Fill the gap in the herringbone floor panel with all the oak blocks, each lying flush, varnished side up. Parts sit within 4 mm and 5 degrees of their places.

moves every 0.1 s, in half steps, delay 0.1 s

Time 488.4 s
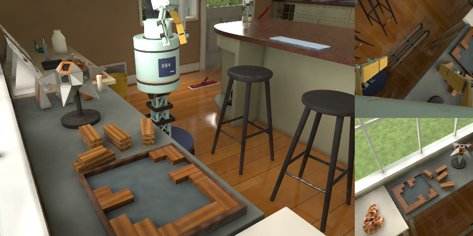C526 R498569580523594475462485409176e474389664

hold
B504500500
B516500500
B530500500
B543500500
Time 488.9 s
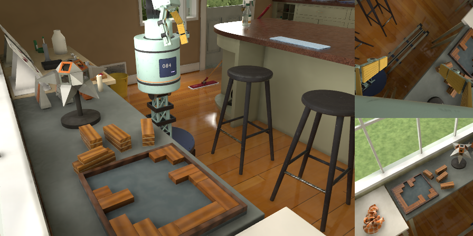C526 R500569577523594475462485409176e475389662

B550500500
B551500500
B547500500
B539500499
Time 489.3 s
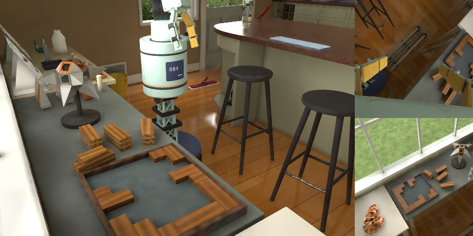C526 R512569558523594475462485409176e486389644

B526500499
B511500500
hold
hold
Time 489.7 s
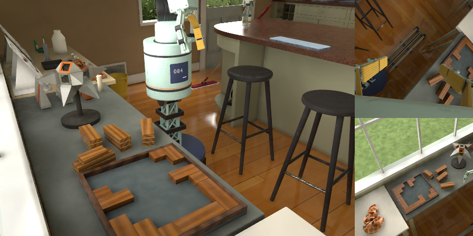C526 R516569550523594476462486409176e492389633

hold
hold
hold
R492490495498504499460
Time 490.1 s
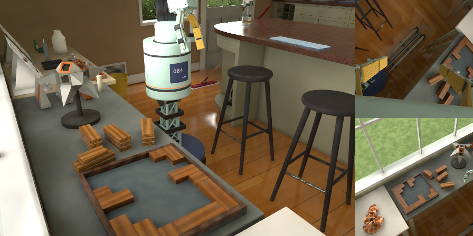C526 R516569551523594475462485409176e492389634

R483480486496510495460
R471478479492518490460
R462480468490522486500
R456482464487524487500
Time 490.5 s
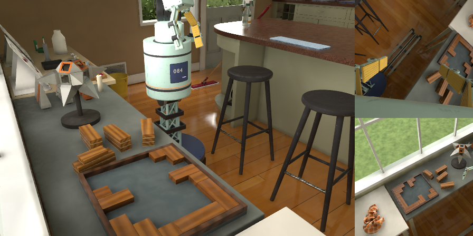C526 R512566547525592470452485414176e490388636

R457484467487524487500
R457486467487526487500
R455486466487528487460
R455486463486528488460
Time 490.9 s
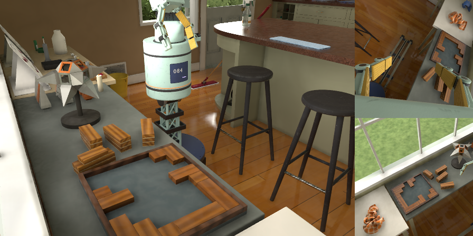C526 R502562539528586457435485426146e484388636

R452486464486528488460
R450486463485530486460
R448486459484530485460
R450488460485530486469
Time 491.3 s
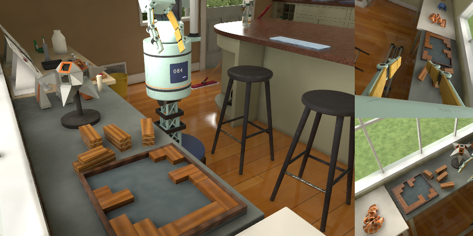C526 R491560531526578443419487443088e479389634

R449490462485530486500
R450490463485530486500
R450490463485532486500
R455494463485530486500
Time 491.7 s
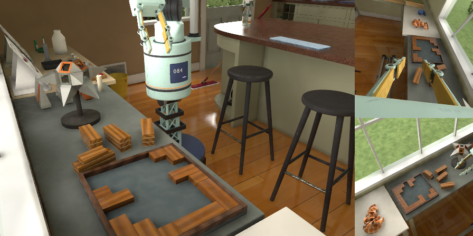C526 R480557523521569431407493464065e474391630

R460498466486526488500
R467502474489522491500
R479504484492516495500
R489506491495510497500
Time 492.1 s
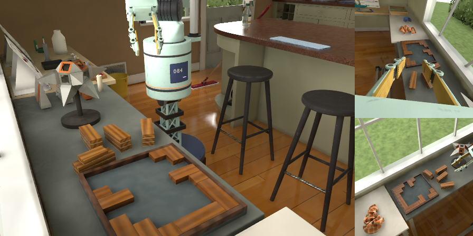C526 R472557516514562423402499481065e470394624

R496506495
hold
hold
hold
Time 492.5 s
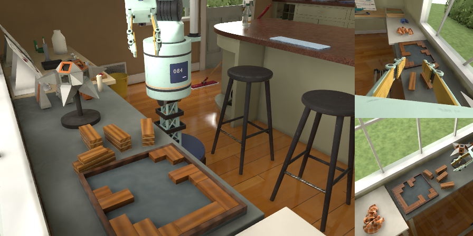C526 R471558515513561421401500484065e470396621

hold
hold
R502504501
R500514500e501516498
R500528500e500530500
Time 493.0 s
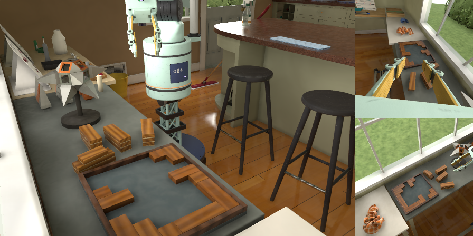C526 R471559515513561421401500484065e470396621

R500538500e499540497
R500546500e498544489
R500548500e498546489
R500542500e499542497
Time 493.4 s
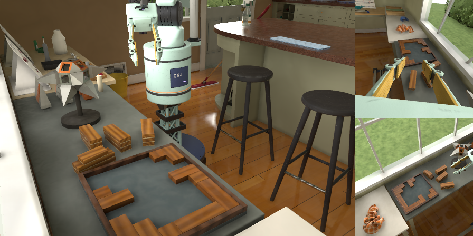C526 R471568515513561421401500484065e470404619

R500536500e501540503
R500538500e502540501
R500540500e501540498
R500536500e500538500
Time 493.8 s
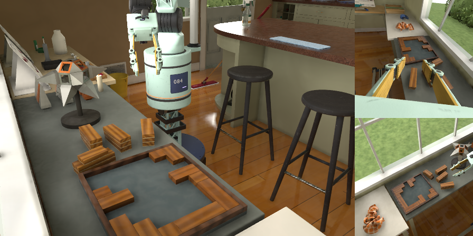C526 R471577515513560421401500484065e469413619

R500534500e501536503
R500536500e500538500
R500536500e500538500
R500536500e502538501
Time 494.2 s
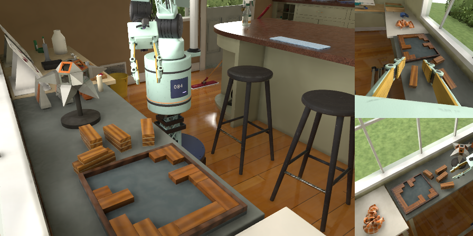C526 R471585515513560421401500484065e469421619

R500534500e501538503
R500536500e501538503
R500540500e500540500
R500538500e500540500
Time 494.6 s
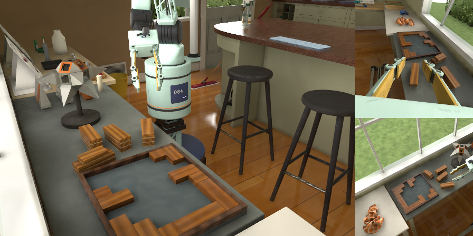C526 R471593515513560421401500484065e470429619

R500532500e503536507
R500520500e505528515
R500508500
R500502500500500500500
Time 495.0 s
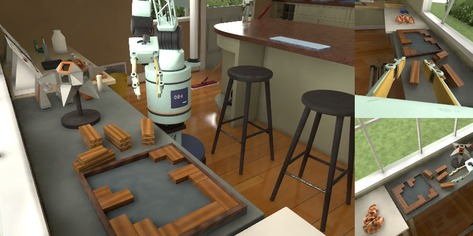C526 R471599515513560421401500484065e470437621

hold
hold
hold
R497510491
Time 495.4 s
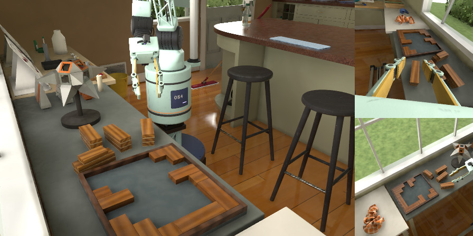C526 R471599515513560421401500484065e470437621

R492522476
R489540462
R489554459
R490562467
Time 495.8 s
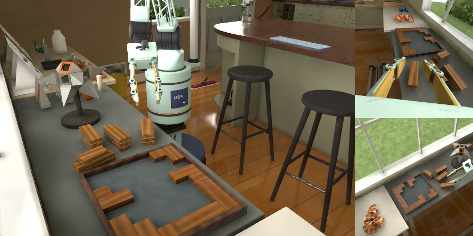C526 R469605509513561421401500484065e468441614

R494560480
R495548489
R498538496
R500524500
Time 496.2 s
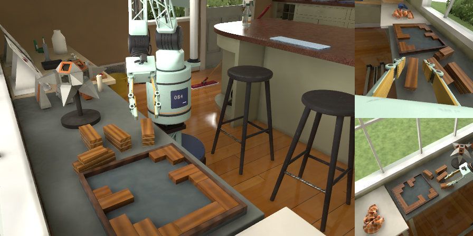C526 R468618505513560421401500484065e464451599

R500512500
R500506500
hold
R500502500
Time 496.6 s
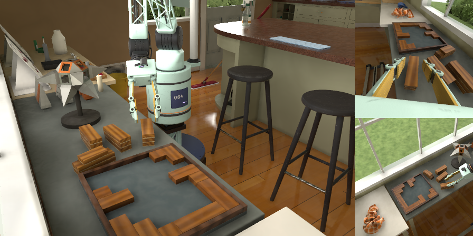C526 R468620505513560421401500484065e463453595

hold
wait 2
R500508500500498500500
R500516500
R500518500
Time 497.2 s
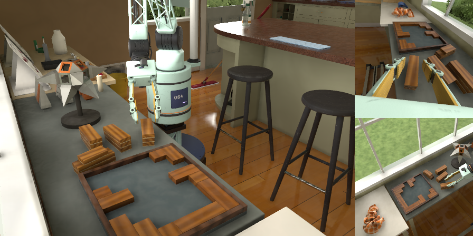C526 R468621505513560421401500483065e463454595

R501516503
R499512502
R500508500
hold
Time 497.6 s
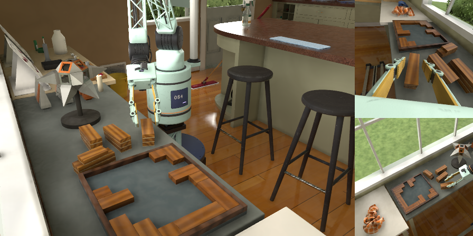C526 R468624505513560421401500483065e462457591

hold
R500500500500500500469
hold
hold
hold
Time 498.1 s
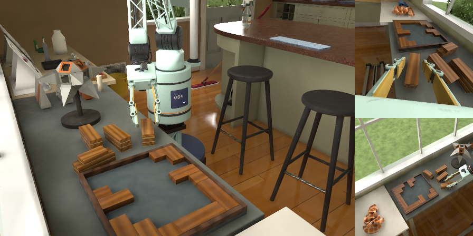C526 R468625505513560421401500483062e462457591

hold
hold
hold
hold
R497484493502502497500
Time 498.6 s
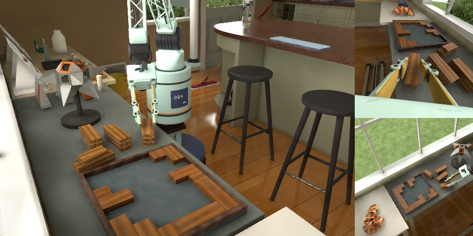C526 R468625505513560421401500483043e462457591

R495470485507504493500
R495468468514508485500
R491472451519514482500
R490480443524518482500
